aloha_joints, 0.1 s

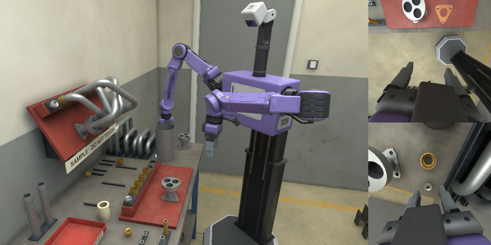R joints 156 47 -46 121 -46 -14 -80, 249 -514 860, 0 1 -100, 95 -32 0, 50. L joints 109 35 75 117 -48 -96 48, 404 70 1052, 0 0 -100, -87 -50 0, 81. Torso joints 820. Base. Camera 1061 717 1523, -57 -74 -36, -79 61 2
[1.903, 0.617, 1.317, 2.045, -0.844, -1.675, 0.834, 0.86, 2.719, 0.826, -0.804, 2.108, -0.803, -0.253, -1.396, 0.53, 0.820, 0.000, 0.000, 0.000]

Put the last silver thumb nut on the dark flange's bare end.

[1.903, 0.617, 1.316, 2.045, -0.844, -1.676, 0.834, 0.86, 2.708, 0.837, -0.812, 2.105, -0.819, -0.232, -1.406, 0.53, 0.820, 0.000, 0.000, 0.000]
